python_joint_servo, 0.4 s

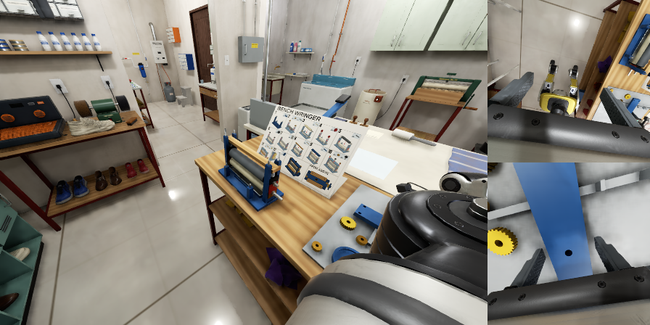R joints 81 142 -113 99 94 -61 -44, -5 -612 36, 0 0 -100, -1 -100 0, 82. L joints 151 -6 -127 42 -22 114 -139, 403 16 531, 0 0 -100, 0 -100 0, 110. Torso joints 462. Base. Head -40 34. Camera 108 -57 493, 63 -53 -56, -64 -77 0
right.servo_j([1.406, 2.471, -1.967, 1.731, 1.633, -1.062, -0.771])
right.gripper.move(0.082)
left.servo_j([2.630, -0.097, -2.224, 0.727, -0.378, 1.987, -2.428])
left.gripper.move(0.110)
torso.move(0.462)
base.move(0.000, 0.000, 0.000)
head.move(-0.698, 0.600)

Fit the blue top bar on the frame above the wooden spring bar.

right.servo_j([1.405, 2.472, -1.965, 1.732, 1.633, -1.063, -0.771])
right.gripper.move(0.019)
